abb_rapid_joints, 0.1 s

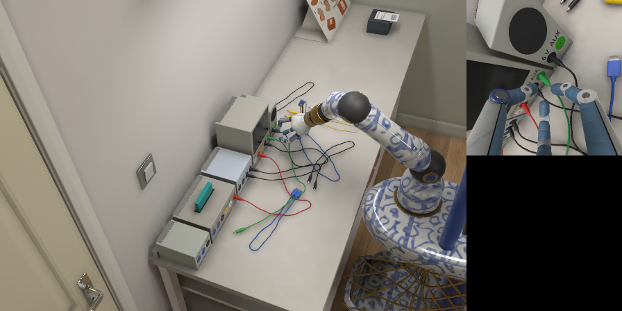R joints -22 44 -53 119 -59 -46 -117, 616 -140 911, 73 1 -68, -68 -1 -73, 25, tips 0 -21 147, 18 11 146, -18 10 146. Torso joints 511. Base. Camera 68 1230 2287, 35 -61 -71, -90 -43 -8
MoveAbsJ [-21.5,44.1,-52.9,118.8,-59.5,-45.7,-116.5], vmax, fine, tool0;
g_MoveTo 25.5;
Set_thumb [0.0,-20.6,146.9];
Set_index [18.1,10.7,146.4];
Set_middle [-17.8,10.3,146.5];
Set_torso [511.2];
Set_base [0.0,0.0,0.0];

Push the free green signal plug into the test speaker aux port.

MoveAbsJ [-24.0,41.0,-54.3,121.6,-60.9,-44.6,-117.3], vmax, fine, tool0;
g_MoveTo 15.7;
Set_thumb [0.0,-16.7,145.9];
Set_index [14.6,8.7,145.4];
Set_middle [-13.9,8.4,145.5];
Set_base [0.3,0.0,0.0];
